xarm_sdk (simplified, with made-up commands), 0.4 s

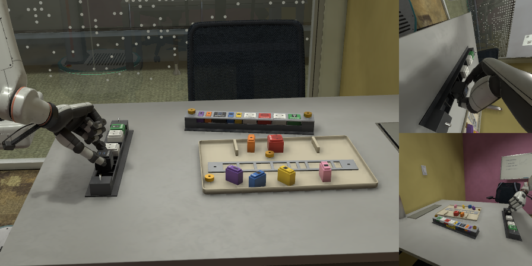R 405 -248 66, 67 -6 -74, 9 100 0, 22, tips 21 37 176, 22 96 178, 9 64 89, -15 60 79, -31 60 72. Base. Camera 558 -1625 741, 8 91 -41, 100 -9 -2
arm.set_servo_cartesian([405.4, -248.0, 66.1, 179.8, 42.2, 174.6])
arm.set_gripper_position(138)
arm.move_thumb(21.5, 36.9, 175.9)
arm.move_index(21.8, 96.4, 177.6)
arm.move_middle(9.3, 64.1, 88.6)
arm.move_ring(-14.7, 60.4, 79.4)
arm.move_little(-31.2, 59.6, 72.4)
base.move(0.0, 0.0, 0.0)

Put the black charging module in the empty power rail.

arm.set_servo_cartesian([407.2, -248.6, 65.7, 179.9, 42.2, 174.7])
arm.set_gripper_position(44)
arm.move_thumb(22.5, 52.6, 172.1)
arm.move_index(23.9, 79.9, 173.7)
arm.move_ring(-15.0, 60.9, 78.9)
arm.move_little(-30.5, 59.5, 72.5)
base.move(0.0, -0.1, 0.0)
